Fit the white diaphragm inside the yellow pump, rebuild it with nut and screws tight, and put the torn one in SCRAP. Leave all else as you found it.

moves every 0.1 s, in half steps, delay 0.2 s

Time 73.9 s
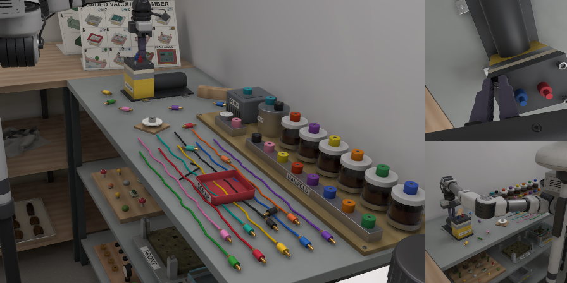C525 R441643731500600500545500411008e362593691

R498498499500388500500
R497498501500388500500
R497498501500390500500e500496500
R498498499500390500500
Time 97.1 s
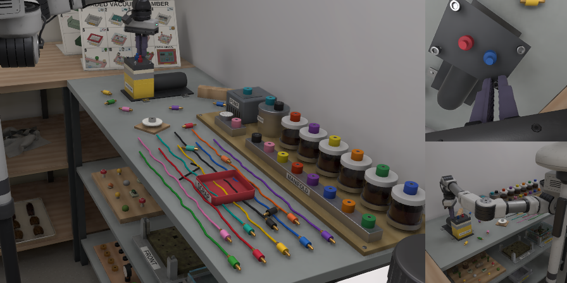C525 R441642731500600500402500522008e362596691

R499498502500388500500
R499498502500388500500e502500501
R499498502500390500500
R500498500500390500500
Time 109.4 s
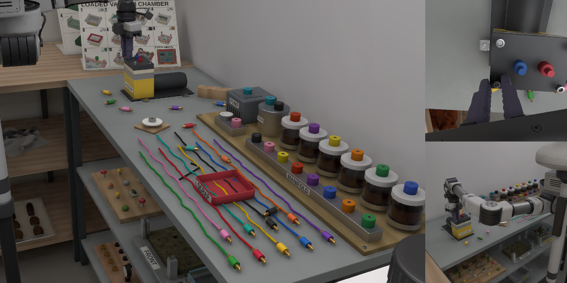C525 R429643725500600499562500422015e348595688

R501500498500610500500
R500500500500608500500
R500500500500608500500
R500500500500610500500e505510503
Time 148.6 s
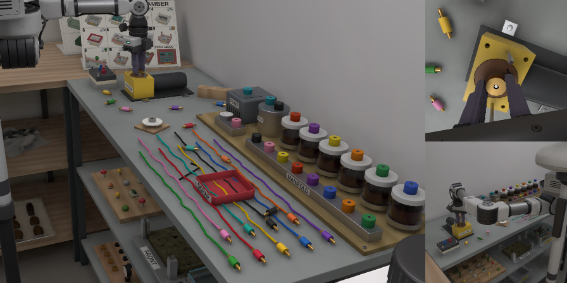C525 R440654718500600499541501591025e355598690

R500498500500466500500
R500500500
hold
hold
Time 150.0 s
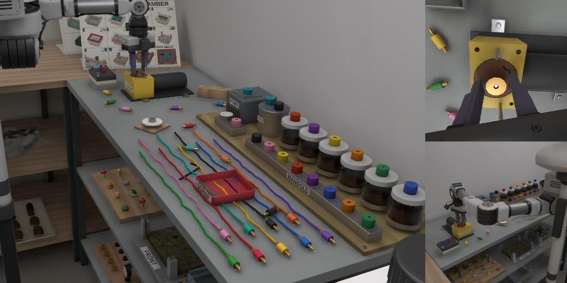C525 R440654718500600500579500561035e355598690

R500500500500612500500
R500502500500612500500
R500500500500610500500
R500500500500610500500
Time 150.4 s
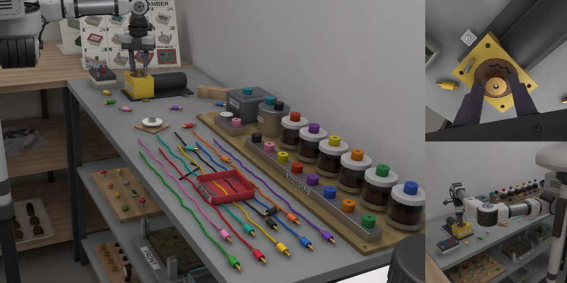C525 R440654718500600499598500482035e355600690

R500500500500612500500
R500500500500612500500
R500500500500612500500e502510501
R500500500500612500500
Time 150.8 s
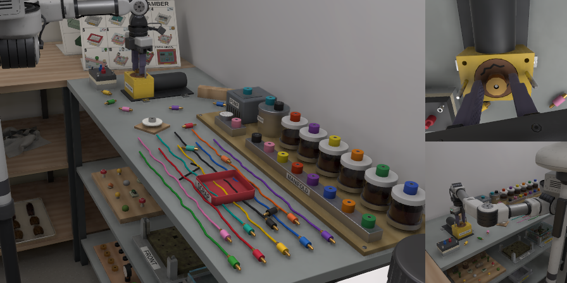C525 R440654718500600499552499415035e355600690

R500500500500610500500
R500500500500610500500
R500500500500612500500
R500500500500612500500
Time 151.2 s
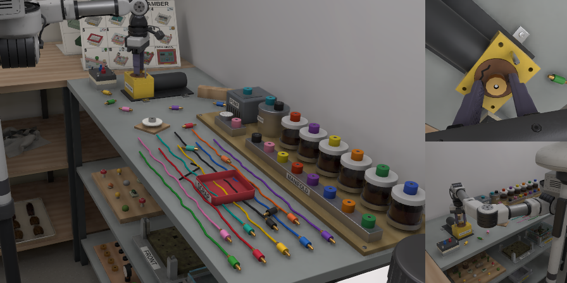C525 R440654718500600499472499404035e355602690

R500500500500612500500
R500500500500612500500e500506500
R500500500500610500500
R500500500500606500464
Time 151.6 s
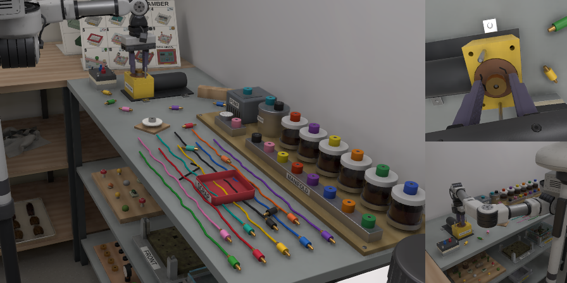C525 R440654718500600499410500457035e355601690

R500498500500584500500
R500500500500552500500
R500500500500514500500
R500500500500480500500
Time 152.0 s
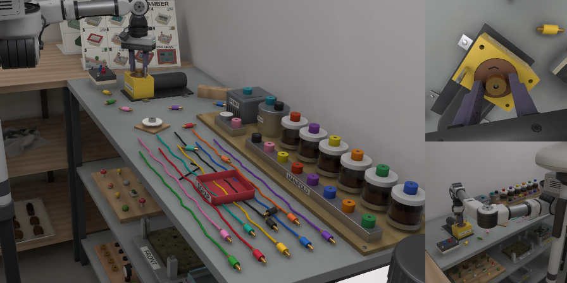C525 R440654718500600499404500530035e355602690

R500500500500440500500
R500500500500408500500e502506501
R500500500500396500500
R500500500500394500500
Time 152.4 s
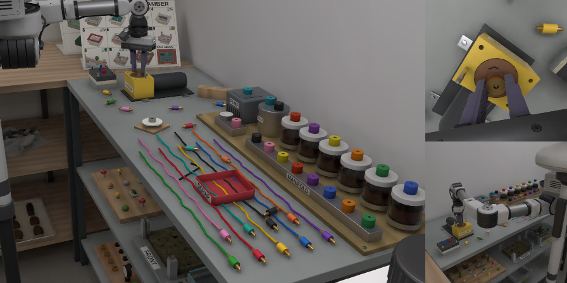C525 R440654718500600499400500508024e355602690

R500500500500392500500
R500500500500392500500
R500500500500394500500
R500500500500394500500
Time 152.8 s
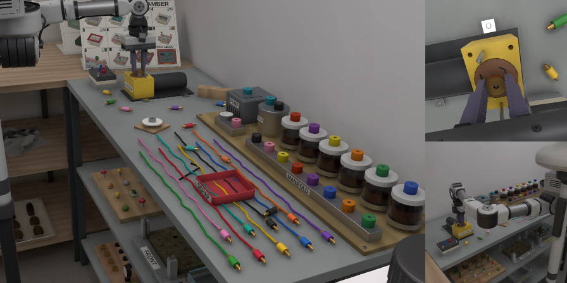C525 R440654718500600499419500442024e355602690

R500500500500392500500
R500500500500392500500
R500500500500394500500
R500500500500394500500
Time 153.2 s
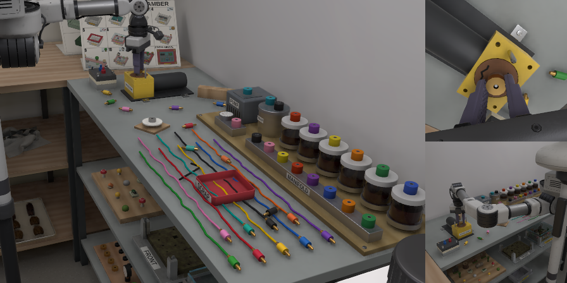C525 R440654718500600499485499401024e355601690

R500500500500392500500
R500500500500392500500
R500500500500392500500e500504500
R500500500500394500500
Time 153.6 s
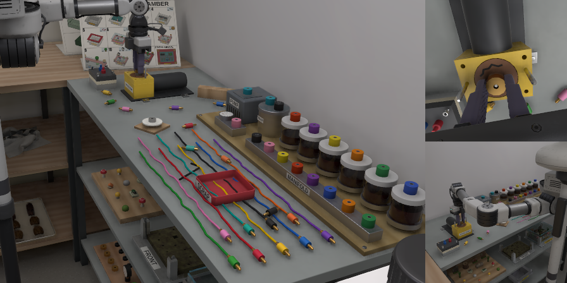C525 R440654718500600499561500421024e355600690

R500500500500394500500
R500500500500392500500
R500500500500392500500
R500500500500394500500
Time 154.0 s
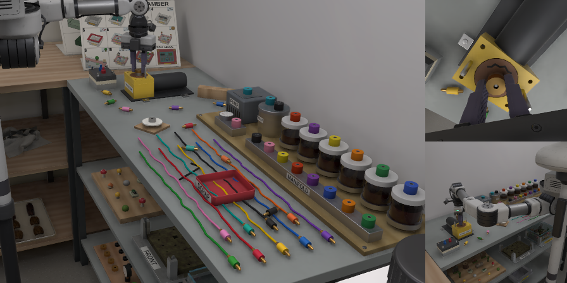C525 R440653718500600499599500488024e355600690

R499500502500394500500
R499500502500392500500
R499500502500392500500
R500500500500398500511
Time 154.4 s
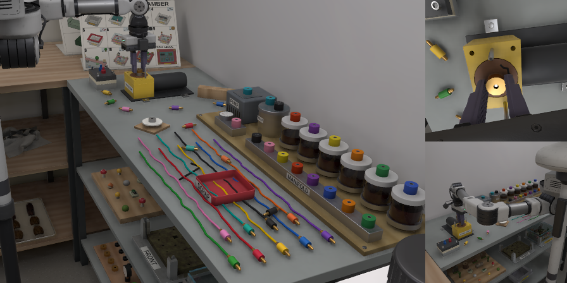C525 R440653718500600499577501563024e355598690

R500500500500418500500
R500500500500444500500e500500500
R499500502500472500500
R500500500500490500500
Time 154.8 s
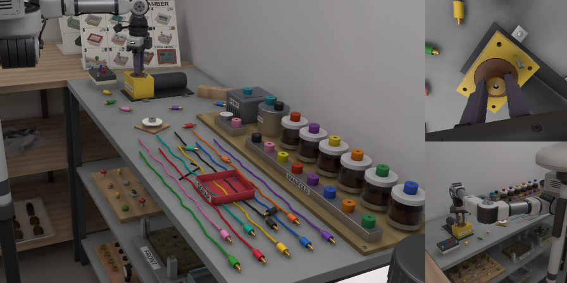C525 R440653718500600499516501599024e355597690

hold
hold
hold
hold
